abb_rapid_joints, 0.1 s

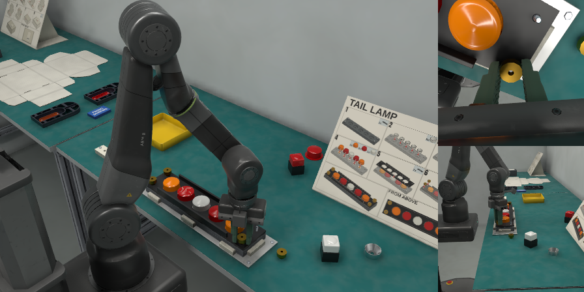R joints 25 25 120 0 35 -55, 308 -186 56, 0 0 -100, 50 -86 0, 24. Torso joints 410. Base. Camera -335 -735 902, 60 58 -55, 69 -73 -2
MoveAbsJ [24.6,24.9,119.8,0.0,35.4,-54.8], vmax, fine, tool0;
g_MoveTo 24.3;
Set_torso [410.5];
Set_base [0.0,0.0,0.0];

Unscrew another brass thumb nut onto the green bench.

MoveAbsJ [24.7,24.9,119.8,0.7,35.3,-83.5], vmax, fine, tool0;
g_MoveTo 0.2;
Set_base [0.1,0.2,0.0];
